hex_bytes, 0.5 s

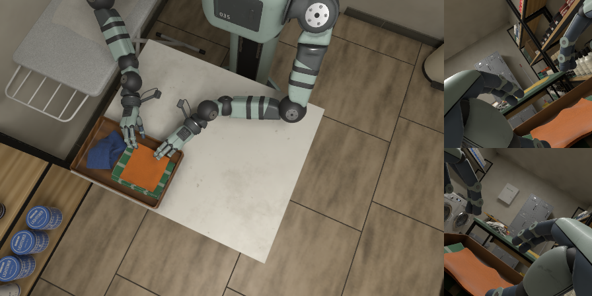R -288 983 297, 18 68 -71, -19 -69 -70, 58, tips 12 4 104, 20 75 105, 6 75 105, -9 33 56. L -204 980 260, -63 66 -40, 32 69 65, 57, tips 13 -5 105, 20 -74 106, 6 -74 105, -8 -34 55. Base. Camera 1065, -1 96 27, 100 1 0

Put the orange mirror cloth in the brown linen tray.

94B8124B089F78A8370007FF7827F580287A7F58018798028008008007457F63E076E7897BA0007FF8847EE80276D7F080176D7FC800800800800800800
